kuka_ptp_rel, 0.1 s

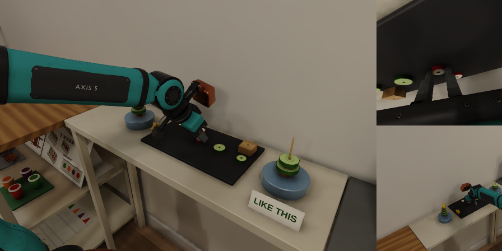R joints 21 -23 133 0 36 0, 500 -166 27, 53 -20 -83, 35 94 0, 24. Camera -76 -454 429, 76 43 -49, 48 -87 -3

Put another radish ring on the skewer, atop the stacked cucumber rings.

PTP_REL {A1 0.66, A2 -0.36, A3 -1.14, A4 -0.45, A5 1.33, A6 0.57}
GRIP(1.4)
